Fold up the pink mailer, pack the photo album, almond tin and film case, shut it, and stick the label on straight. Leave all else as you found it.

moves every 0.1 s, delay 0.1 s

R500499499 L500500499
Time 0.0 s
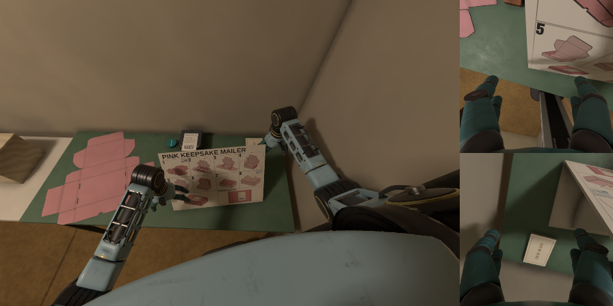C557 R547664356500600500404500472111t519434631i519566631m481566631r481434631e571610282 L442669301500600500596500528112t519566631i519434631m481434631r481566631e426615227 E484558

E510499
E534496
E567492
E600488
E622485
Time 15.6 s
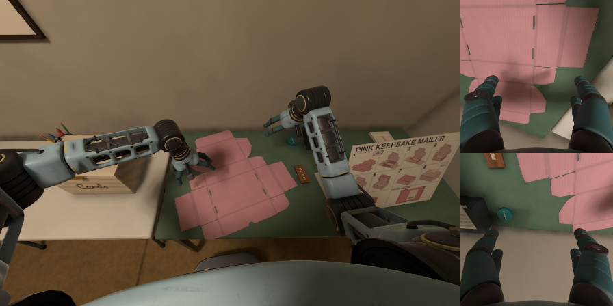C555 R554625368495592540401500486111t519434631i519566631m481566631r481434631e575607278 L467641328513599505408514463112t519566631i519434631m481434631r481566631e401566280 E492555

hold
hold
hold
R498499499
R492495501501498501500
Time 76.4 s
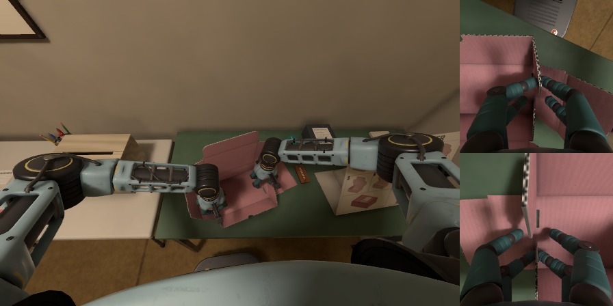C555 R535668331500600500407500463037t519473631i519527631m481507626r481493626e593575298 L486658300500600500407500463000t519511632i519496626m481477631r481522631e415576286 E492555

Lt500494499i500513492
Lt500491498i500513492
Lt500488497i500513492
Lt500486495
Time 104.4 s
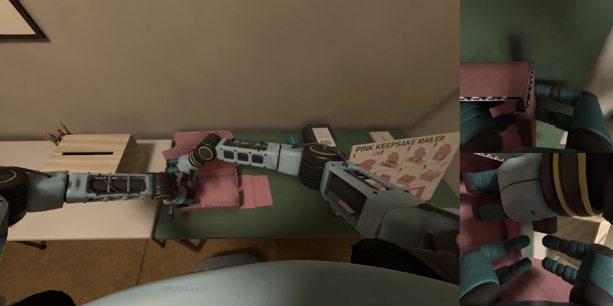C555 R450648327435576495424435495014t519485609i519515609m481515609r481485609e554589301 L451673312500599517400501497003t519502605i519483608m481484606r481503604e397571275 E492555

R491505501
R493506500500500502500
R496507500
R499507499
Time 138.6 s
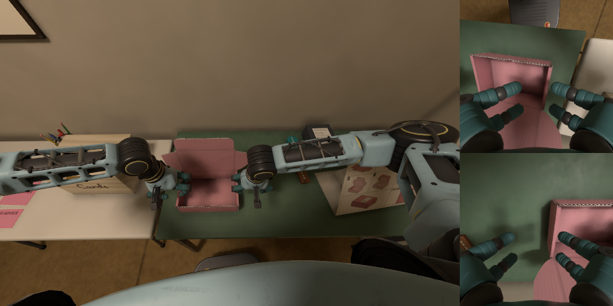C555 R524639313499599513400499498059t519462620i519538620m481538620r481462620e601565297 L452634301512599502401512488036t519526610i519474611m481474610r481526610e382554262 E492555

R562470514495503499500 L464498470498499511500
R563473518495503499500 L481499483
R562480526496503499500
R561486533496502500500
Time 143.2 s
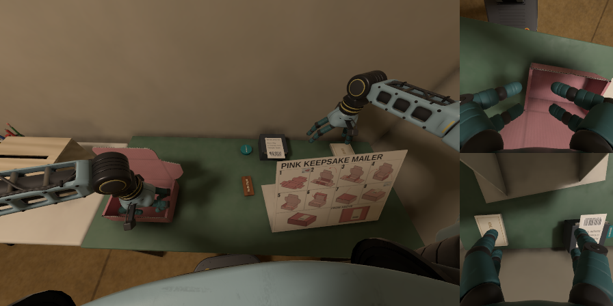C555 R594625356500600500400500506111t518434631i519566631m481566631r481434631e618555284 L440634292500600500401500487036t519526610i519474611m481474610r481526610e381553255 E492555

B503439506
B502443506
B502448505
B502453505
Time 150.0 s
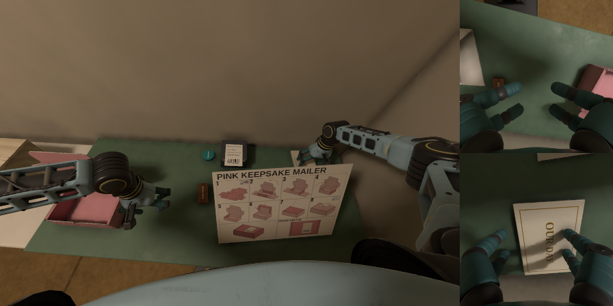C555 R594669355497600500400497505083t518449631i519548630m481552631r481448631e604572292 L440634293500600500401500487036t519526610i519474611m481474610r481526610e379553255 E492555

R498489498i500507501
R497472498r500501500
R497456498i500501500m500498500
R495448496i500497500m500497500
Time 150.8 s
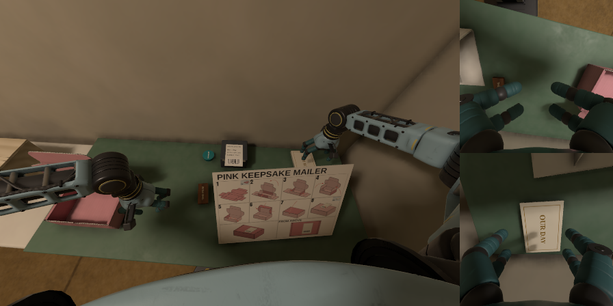C555 R592647353500600501400500505086t518449631i519551631m481552631r481449631e613561285 L440633292500600500401500487036t519526610i519474611m481474610r481526610e378553254 E492555

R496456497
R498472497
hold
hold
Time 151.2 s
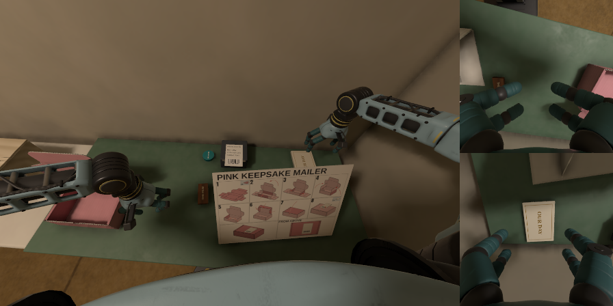C555 R591634353500600501400500505086t518449631i519551631m481551631r481449631e615557283 L440634292500600500401500487036t519526610i519474611m481474610r481526610e378553254 E492555

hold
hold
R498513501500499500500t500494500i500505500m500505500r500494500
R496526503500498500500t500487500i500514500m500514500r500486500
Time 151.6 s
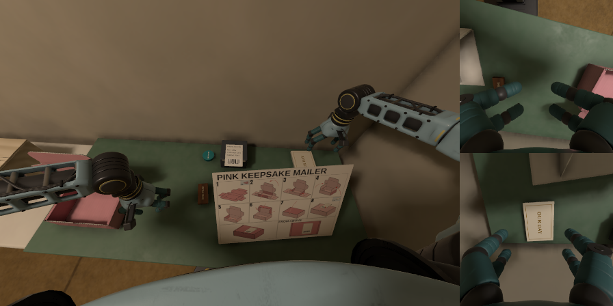C555 R591633353500600500400500505086t518449631i519551631m481551631r481449631e615557283 L440634292500600500401500487036t519526610i519474611m481474610r481526610e378553254 E492555

R494537505t500487500
R494540506500498500500t500491500
R494540505501498500500r500496500
R495539503501497500500
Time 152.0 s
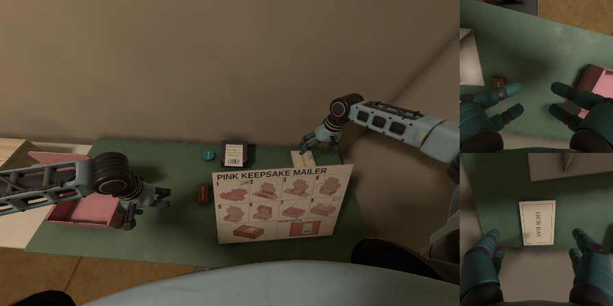C555 R589646355500600499400500502111t518435631i519565631m481565631r481436631e611562288 L440634292500600500401500487036t519526610i519474611m481474610r481526610e378553254 E492555

R496538502
R498537500
R499535500
R500532499e486513510
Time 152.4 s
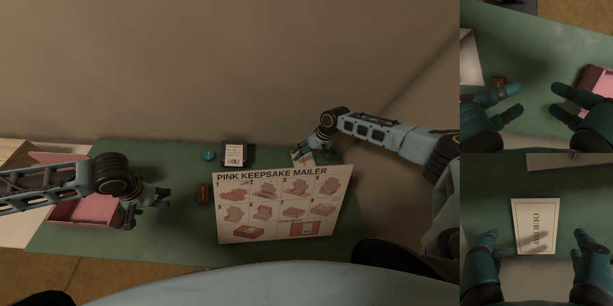C555 R588659356500600500400500500111t518435631i519565631m481566631r481435631e606568291 L440634292500600500401500487036t519526610i519474611m481474610r481526610e378553254 E492555

R500527499e487511509
R500522499
R500518499
R499516499
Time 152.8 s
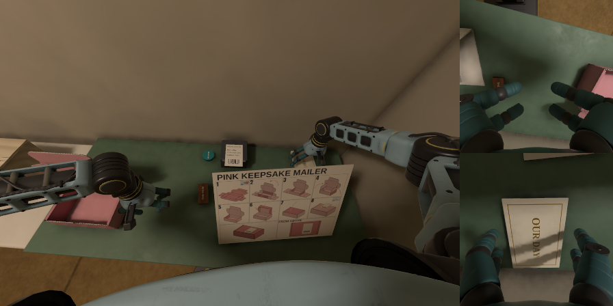C555 R588668356500600500400500500111t518435631i519565631m481566631r481435631e602572293 L440634292500600500401500487036t519526610i519474611m481474610r481526610e378553254 E492555

R499511499
hold
hold
R500499499
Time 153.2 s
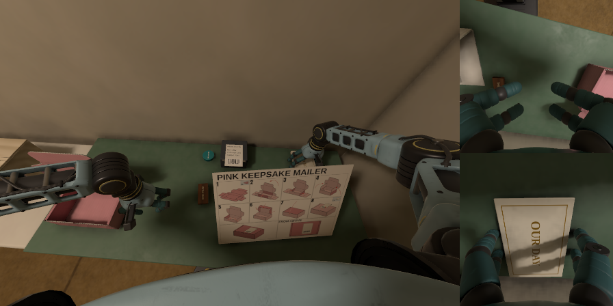C555 R588672356500600500400500500111t518435631i519565631m481566631r481435631e601573293 L440634292500600500401500487036t519526610i519474611m481474610r481526610e378553254 E492555

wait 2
Rt500512500i500488500m500487501r500512500
hold
Rt500511500i500489500m500488501r500511500
Rt500502500i500495501m500495501r500505501
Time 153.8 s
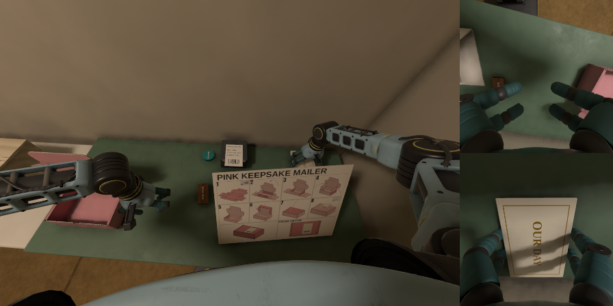C555 R588672356500600500400500500097t518444631i519557631m481557631r481443631e601573293 L440634292500600500401500487036t519526610i519474611m481474610r481526610e378553254 E492555

Rt500510502i500482503m500482503r500517503
Rt500518503i500469503m500469502r500530503
Rt500521502i500467501m500467501r500533501
Ri500468501
hold
Rr500532501
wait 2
R500497499
R500494499
R500488499
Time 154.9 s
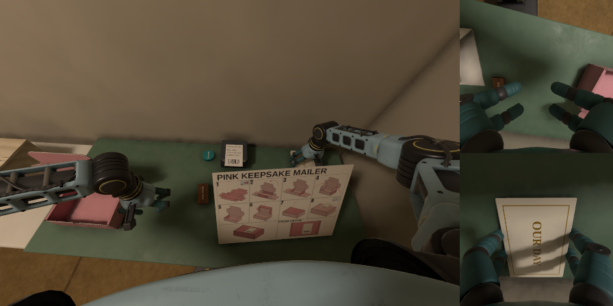C555 R588672356500600500400500500094t518445632i519555632m481555632r481445632e601573293 L440634292500600500401500487036t519526610i519474611m481474610r481526610e378553254 E492555

R500482499
R500471497
R499461496
R499453496
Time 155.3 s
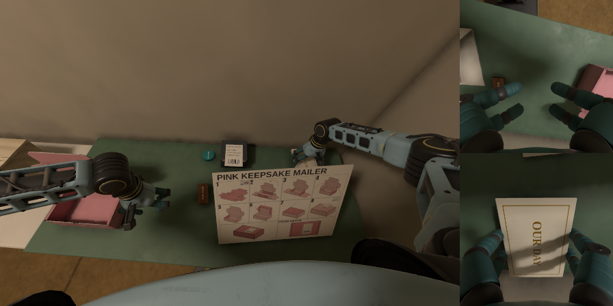C555 R588665355500600501400500500094t518445632i519555632m481555632r481445632e605569291 L440634292500600500401500487036t519526610i519474611m481474610r481526610e378553254 E492555

R499451495
R498451495
R498451495
R499451496
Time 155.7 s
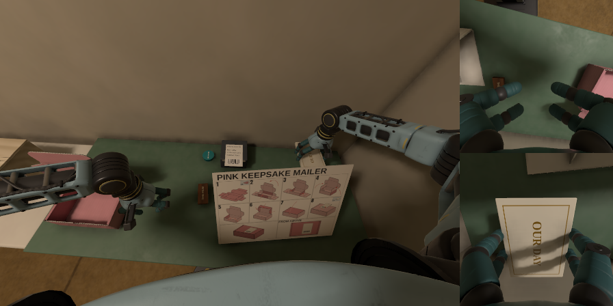C555 R588649354500600501400500500094t518445632i519555632m481555632r481445632e611562287 L440634292500600500401500487036t519526610i519474611m481474610r481526610e378553254 E492555

R499453496
R499466497
hold
hold
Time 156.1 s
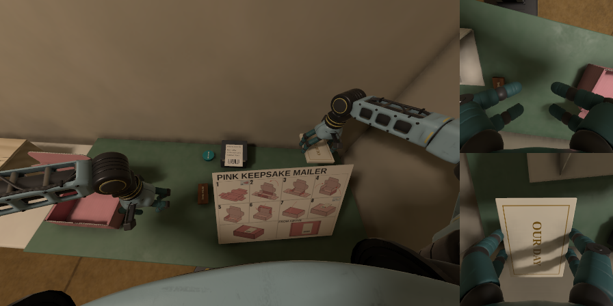C555 R588635353500600501400500500094t518445632i519555632m481555632r481445632e614558284 L440634292500600500401500487036t519526610i519474611m481474610r481526610e378553254 E492555

hold
hold
B500502500
B501508500
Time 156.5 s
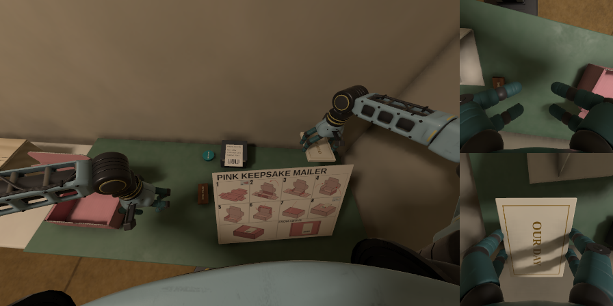C555 R588635353500600500400500500094t518445632i519555632m481555632r481445632e614558284 L440634292500600500401500487036t519526610i519474611m481474610r481526610e378553254 E492555

R499498498 B502517500
B502526500
B503535500
B504543500
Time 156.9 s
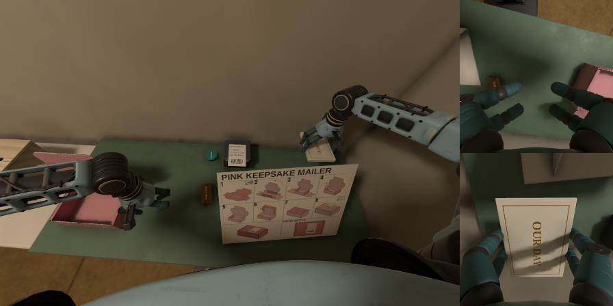C555 R587635353499600500400499500094t518445632i519555632m481555632r481445632e611558284 L439634292500600500401500487036t519526610i519474611m481474610r481526610e375553253 E492555

B505550500
B505556500
B505562501
B506566501
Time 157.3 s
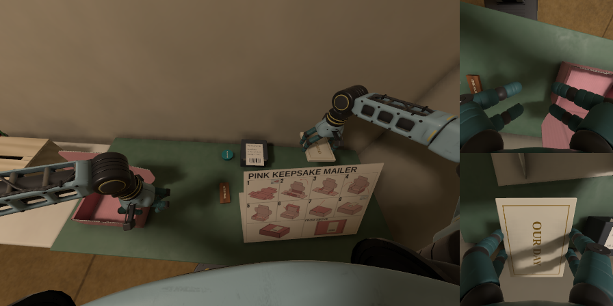C555 R587635353500600500400500500094t518445632i519555632m481555632r481445632e610558284 L440634292500600500401500487036t519526610i519474611m481474610r481526610e374553254 E492555

B506568500
B506570500
B506571500
B507569500
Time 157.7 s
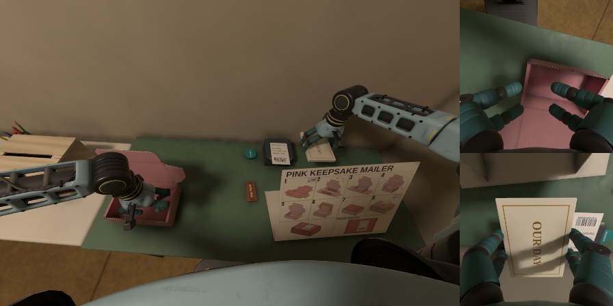C555 R588635353500600500400500500094t518445632i519555632m481555632r481445632e614558284 L440634292500600500401500487036t519526610i519474611m481474610r481526610e378553254 E492555

B506567500
B506564501
B505559500
B505553500
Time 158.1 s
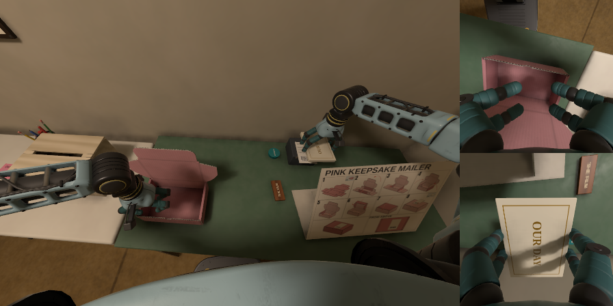C555 R588635353500600500400500500094t518445632i519555632m481555632r481445632e612558284 L440634292500600500401500487036t519526610i519474611m481474610r481526610e376553254 E492555

B504547500
B504539500
B503531500
B502522500
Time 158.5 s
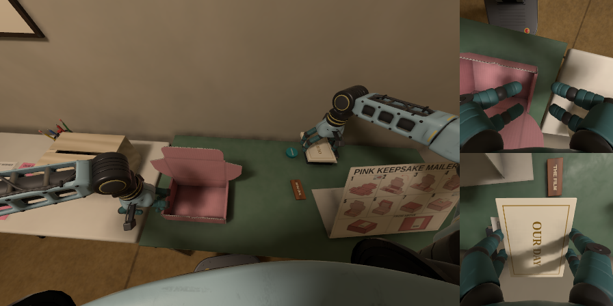C555 R588634353500600500400500500094t518445632i519555632m481555632r481445632e614558284 L440634292500600500401500487036t519526610i519474611m481474610r481526610e378553254 E492555

B501513500
hold
hold
hold
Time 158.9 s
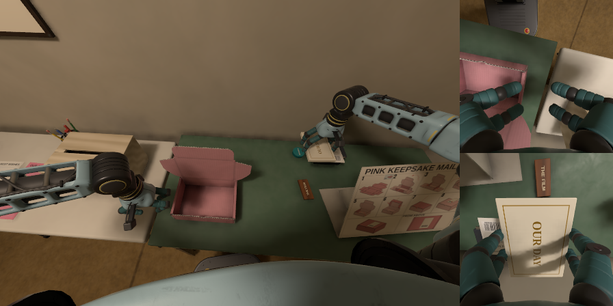C555 R588634353500600500400500500094t518445632i519555632m481555632r481445632e615558284 L440634292500600500401500487036t519526610i519474611m481474610r481526610e379553254 E492555

hold
hold
hold
hold
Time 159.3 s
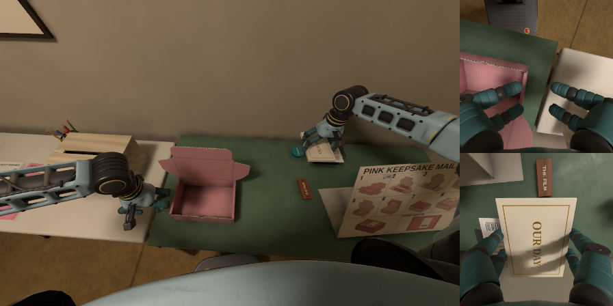C555 R588635353500600500400500500094t518445632i519555632m481555632r481445632e614558284 L440634292500600500401500487036t519526610i519474611m481474610r481526610e378553254 E492555

hold
hold
R484501483500493500500 L491499499500502500500
R468503467500485500500 L482499499500504500500
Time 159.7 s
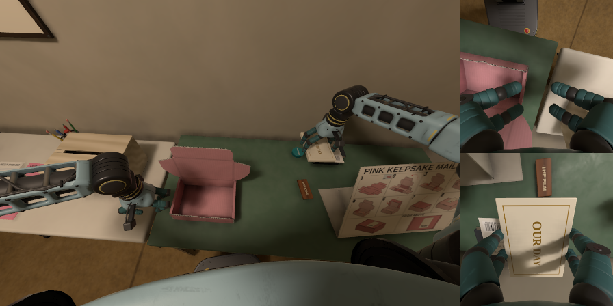C555 R587635353500600500400500500094t518445632i519555632m481555632r481445632e614558284 L440634292500600500401500487036t519526610i519474611m481474610r481526610e378553254 E492555

R455505453500479500500 L475498499500506500500
R451505449500478500500 L473498498500507500500
R451505449500478500500 L472498499500507500500
R451506450499477500500 L473499500500507500500
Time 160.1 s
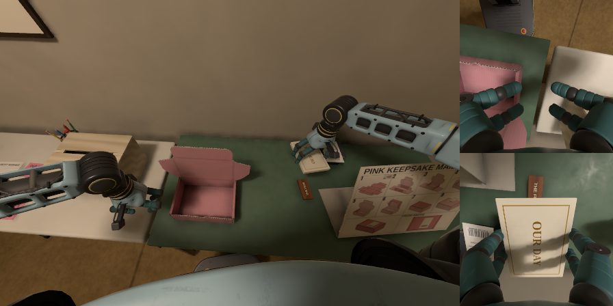C555 R574637339500600501403500478094t518445632i519555632m481555632r481445632e617558280 L432633292500600500400500494036t519526610i519474611m481474610r481526610e376553246 E492555

R451506451499477501500 L473499501500507501500
R451506452499476501500 L473498500500506501500
R451506455499477501500e490507513 L473498500500506501500
R451505460499477500500e485508520 L475498499500506500500
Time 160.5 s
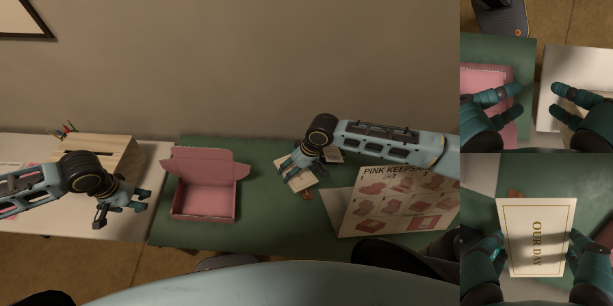C555 R557639323500600501412500452094t518445632i519555632m481555632r481445632e616560281 L423633293500600500400500501036t519526610i519474611m481474610r481526610e374552238 E492555

R451505465499476500500e481510524 L482499499
R451505469500476500500e477513526
R452505472500476501500e473513527
R452506473500476501500e469513528
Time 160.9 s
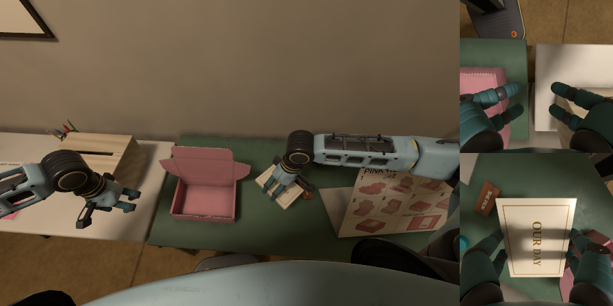C555 R541641312501600500429501430094t518445632i519555632m481555632r481445632e609564290 L417633293500600500400500506036t519526610i519474611m481474610r481526610e374552235 E492555

R451506476500476501500
R448505478499477501500
R444505485500478500500
R441505491500478500500
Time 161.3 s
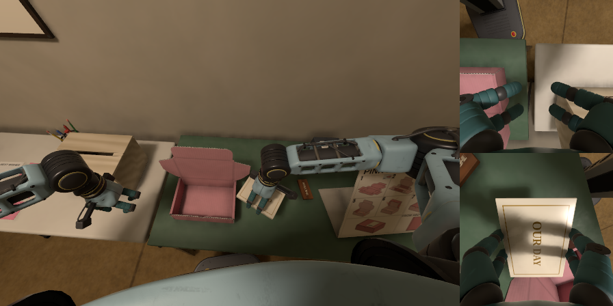C555 R524644304500600500451500413094t518445632i519555632m481555632r481445632e595570300 L417633293500600500400500506036t519526610i519474611m481474610r481526610e374552235 E492555

R439505499500480501500
R438505504500481501500
R438504508500482501500
R439504509500483501500 L501499499
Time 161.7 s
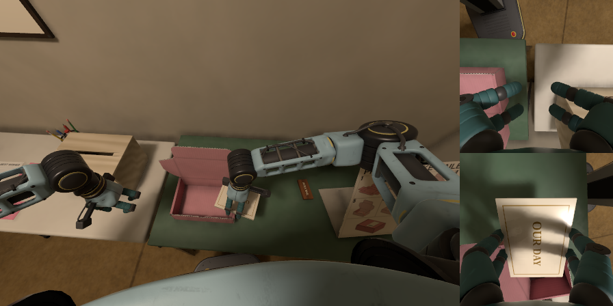C555 R503646303501600500473500404094t518445632i519555632m481555632r481445632e575574307 L418633293500600500400500506036t519526610i519474611m481474610r481526610e374552235 E492555

R443505510500485501500
R448506510501488501500
R459509510501491501500
R470510509501494502500
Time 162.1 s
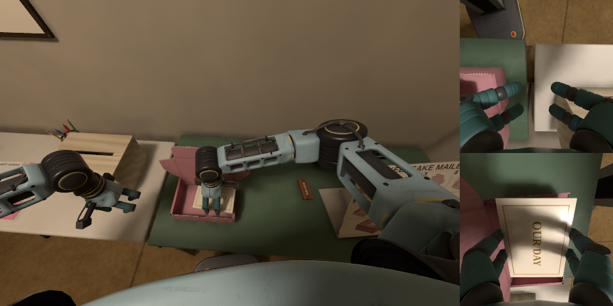C555 R486648306501600499488499401094t518445632i519555632m481555632r481445632e560576308 L418633293500600500400500506036t519526610i519474611m481474610r481526610e374552235 E492555

R483508506
Re492499500
hold
hold
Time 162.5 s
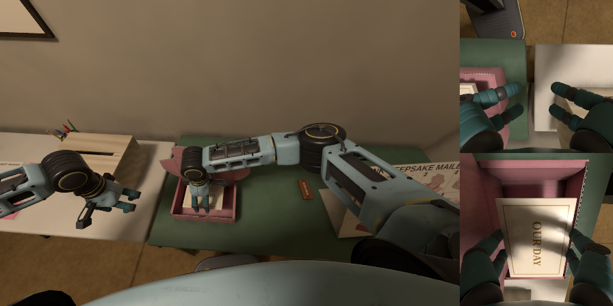C555 R478651309500600500494500400094t518445632i519555632m481555632r481445632e552576307 L418633293500600500400500506036t519526610i519474611m481474610r481526610e374552235 E492555

hold
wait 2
R502500500
R503500500 L502499499
hold
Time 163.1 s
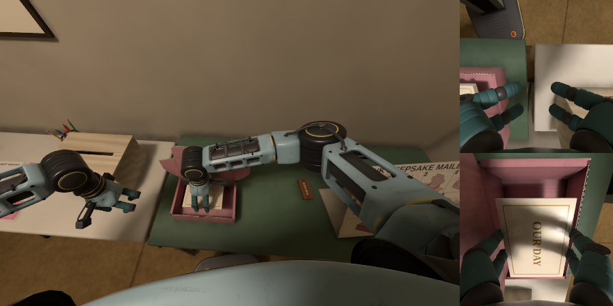C555 R478651309500600500494500400094t518445632i519555632m481555632r481445632e552576307 L418633293500600500400500506036t519526610i519474611m481474610r481526610e374552235 E492555

R502499499
hold
hold
R501510499
R501521500
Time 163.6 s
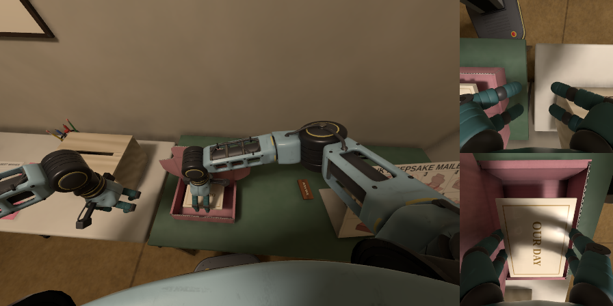C555 R478651309500600500494500400094t518445632i519555632m481555632r481445632e552576307 L418633293500600500400500506036t519526610i519474611m481474610r481526610e374552235 E492555

R501531500
R501533500
R502534499
R502531499
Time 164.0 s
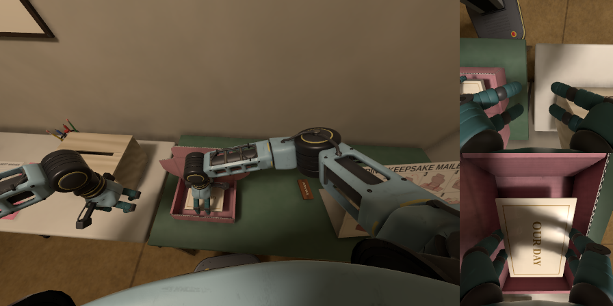C555 R478661309500600499493499400094t518445632i519555632m481555632r481445632e550582305 L418633293500600500400500506036t519526610i519474611m481474610r481526610e374552235 E492555

R501524499
R501516499
R501510500
R501507499
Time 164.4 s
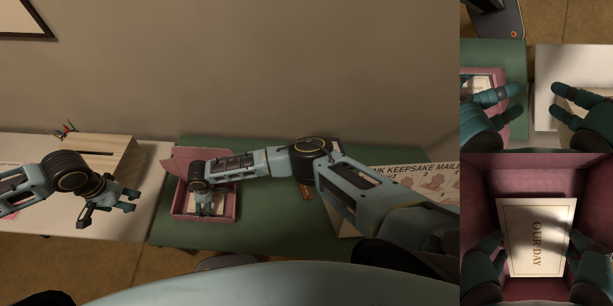C555 R478669309500600500493500400094t518445632i519555632m481555632r481445632e549584303 L418633293500600500400500506036t519526610i519474611m481474610r481526610e374552235 E492555

R501504499
R501502499
hold
hold
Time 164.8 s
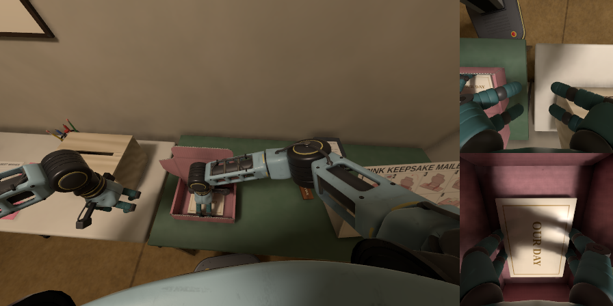C555 R478671309500600500494500400094t518445632i519555632m481555632r481445632e548585302 L418633293500600500400500506036t519526610i519474611m481474610r481526610e374552235 E492555

hold
Rt500510502i500484502m500484502r500516502
Rt501500500i500499500m500499500r500499500
Rt500498500i500502500m500502500r500498500
Rt500497500i500503500m500503500r500497500
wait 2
Rt500499500
Ri500501500m500501500
Rt500499500r500499500
hold
R501496499m500501500
R501491499r500499499
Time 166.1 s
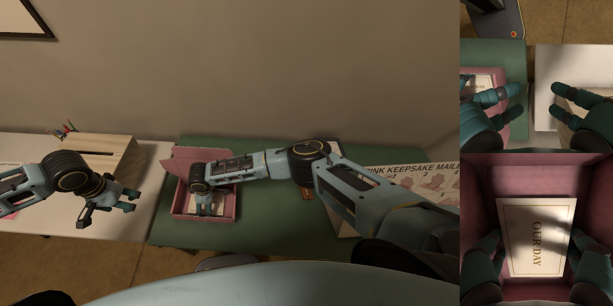C555 R478671309500600500494500400103t519440631i519560632m481560632r481440632e549585302 L418633293500600500400500506036t519526610i519474611m481474610r481526610e374552235 E492555

R501480500i500501499
R501468500
R501455499e507480512
R501446499e508474514
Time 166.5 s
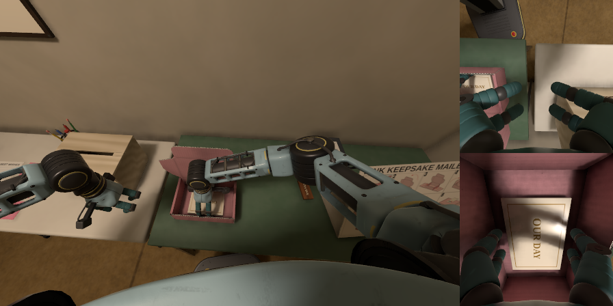C555 R478664309499600500493500400104t519440631i519560631m481560632r481439631e551581305 L418633293500600500400500506036t519526610i519474611m481474610r481526610e374552235 E492555

R501451499m500500499
R501468500
R501486499
hold
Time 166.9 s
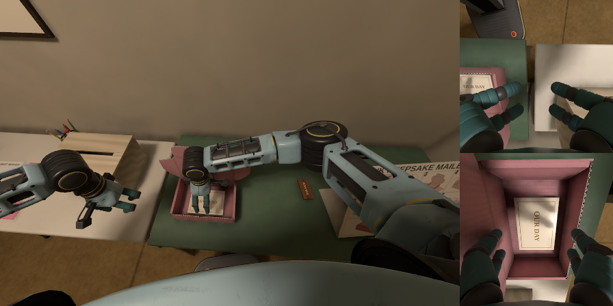C555 R478649309499600500494500400104t519440631i519561631m481560631r481439631e553575308 L418633293500600500400500506036t519526610i519474611m481474610r481526610e374552235 E492555

hold
hold
R517495493500501500500t500505499i500493500m500493500r500507500
R534491487500502500500t500511499i500487500m500487500r500513500
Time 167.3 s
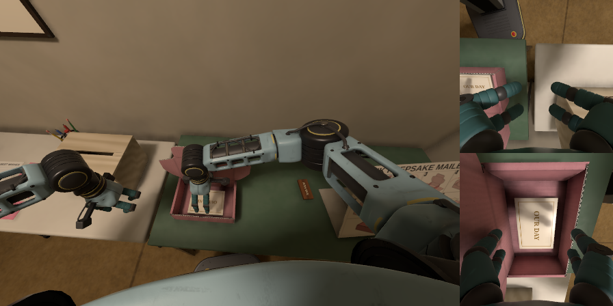C555 R479649309500600500493500400103t519441631i519560631m481559631r481440631e554575308 L418633293500600500400500506036t519526610i519474611m481474610r481526610e374552235 E492555

R550488484500504500500t500511499i500487500m500487500r500513500
R557489484500504500500t500512500i500488500m500488500r500512500
R562492487500504499500t500504501i500495501m500495501r500505501
R565495490499503499500t500511500i500485500m500485500r500515500
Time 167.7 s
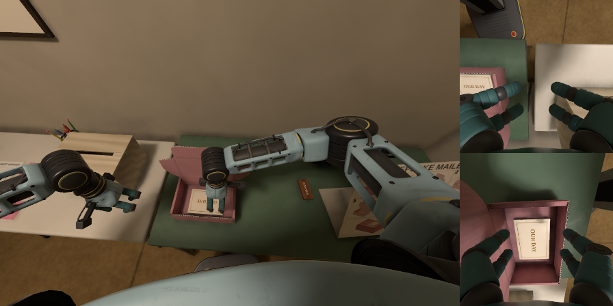C555 R496645304499600501489501401075t519454631i519546631m481546631r481454631e571573308 L418632293500600500400500506036t519526610i519474611m481474610r481526610e374552235 E492555

R567497492499503499500t500503500i500496500m500496500r500504500
R569497494499504499500t500510499i500485499m500485499r500515499
R569498499499504499500t500499500i500502500m500503500r500498500
R568498506500504499500i500503500r500497500
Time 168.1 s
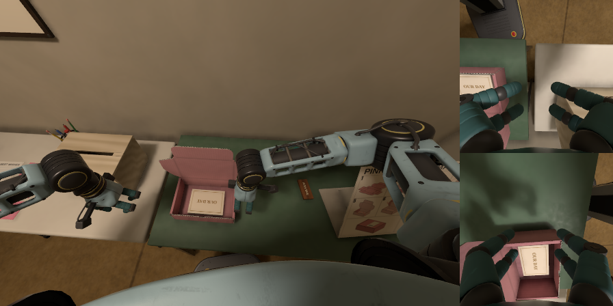C555 R518644302499600500485500401057t519462631i519536631m481535631r481464631e593569301 L418633293500600500400500506036t519526610i519474611m481474610r481526610e374552235 E492555

R563499519500504499500e550480469
R557500531500504499500e538481473
R551501542499504499500
R546501548500504499500
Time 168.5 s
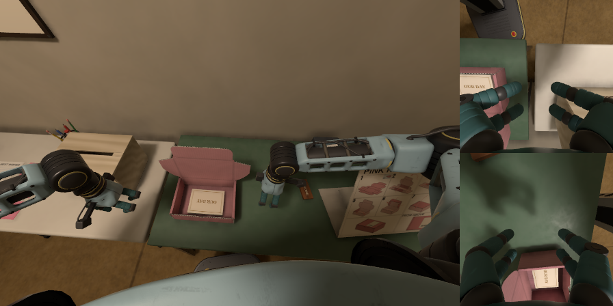C555 R538644312499600500481500402067t519458631i519541631m481542631r481459631e607563292 L418632293500600500400500506036t519526610i519474611m481474610r481526610e374552235 E492555

R543501551500504499500
R542500552500504500500
R542500553501504500500
R543500552501504500500
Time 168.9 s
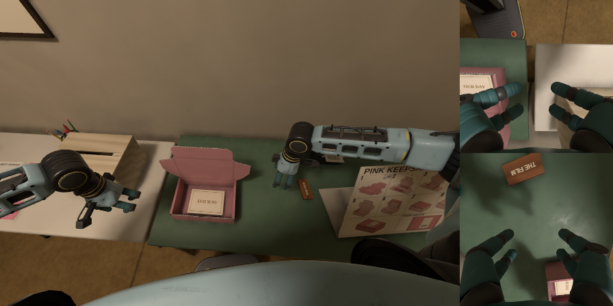C555 R552645329499600499476499403067t519458631i519542631m481542631r481458631e611561288 L418632293500600500400500506036t519526610i519474611m481474610r481526610e374552235 E492555

R542501552501504499500
R542501552501504499500
R541501552501504499500
R541500553501504500500
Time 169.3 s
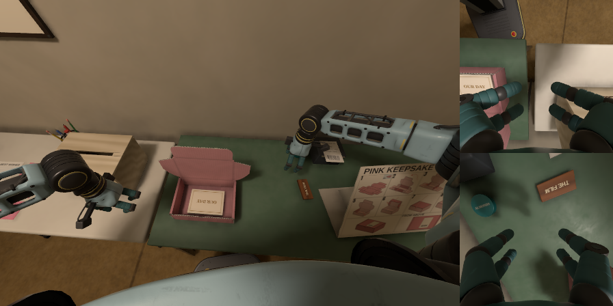C555 R567645347499600499472499404067t519458631i519542631m481542631r481458631e609561290 L418632293500600500400500506036t519526610i519474611m481474610r481526610e374552235 E492555

R541501552501504500500e481504518
R540503551501504499500e475505521
R536512545e469510523
R529522537502503499500
